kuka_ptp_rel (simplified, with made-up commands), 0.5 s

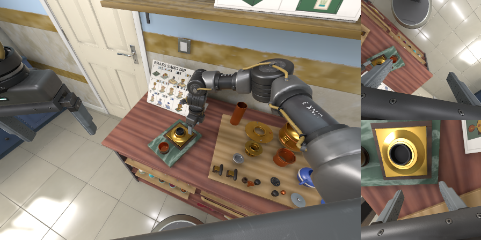R joints 85 13 -109 74 -69 1 -78, 577 -145 923, 0 0 -100, 76 -64 0, 71. L joints 143 36 -96 138 -72 48 -162, 325 207 1302, 0 0 -100, 0 100 0, 110. Torso joints 845. Camera 126 -11 1536, 64 -9 -77, -13 -99 0

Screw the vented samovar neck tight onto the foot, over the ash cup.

R: PTP_REL {A1 0.92, A2 17.11, A3 -0.64, A4 15.17, A5 0.77, A6 -3.94, A7 -3.72}
R: GRIP(105.1)
L: PTP_REL {A1 -0.01, A2 -0.10, A3 0.01, A4 -0.04, A5 0.03, A6 -0.01, A7 0.06}
